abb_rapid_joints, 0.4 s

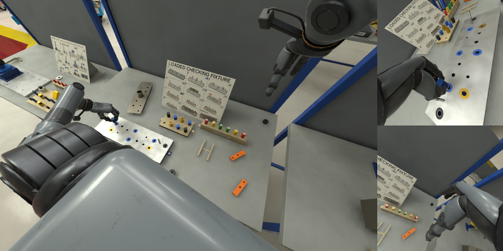R joints 92 50 -57 104 -110 95 -110, 505 13 487, 0 0 -100, 100 0 0, 96, tips 17 -13 122, 29 106 123, 6 107 125, -18 107 121. L joints -22 52 32 64 94 -76 -87, 253 682 75, 0 0 -100, -85 53 0, 13, tips 17 -32 123, 25 -64 125, 6 -61 123, -14 -42 57. Torso joints 837. Base. Camera 109 40 729, 46 31 -83, 56 -83 0
T_ROB_R: MoveAbsJ [92.4,49.6,-57.0,103.9,-110.1,95.2,-109.6], vmax, fine, tool0;
T_ROB_R: g_MoveTo 96.0;
T_ROB_R: Set_thumb [16.8,-12.7,121.9];
T_ROB_R: Set_index [29.1,105.9,123.5];
T_ROB_R: Set_middle [5.6,107.0,124.6];
T_ROB_R: Set_ring [-18.0,106.8,121.1];
T_ROB_L: MoveAbsJ [-21.6,52.5,32.3,63.7,94.1,-76.3,-86.5], vmax, fine, tool0;
T_ROB_L: g_MoveTo 13.3;
T_ROB_L: Set_thumb [16.6,-32.5,122.8];
T_ROB_L: Set_index [25.0,-63.8,124.8];
T_ROB_L: Set_middle [5.6,-60.7,122.8];
T_ROB_L: Set_ring [-13.5,-42.3,56.6];
Set_torso [836.6];
Set_base [0.0,0.0,0.0];

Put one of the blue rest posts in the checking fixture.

T_ROB_L: MoveAbsJ [-20.0,52.2,31.4,61.3,93.7,-75.9,-88.0], vmax, fine, tool0;
T_ROB_L: g_MoveTo 0.2;
T_ROB_L: Set_thumb [19.2,-45.8,118.6];
T_ROB_L: Set_index [24.1,-54.5,122.3];
T_ROB_L: Set_middle [5.6,-57.9,122.0];
T_ROB_L: Set_ring [-13.3,-41.5,57.0];
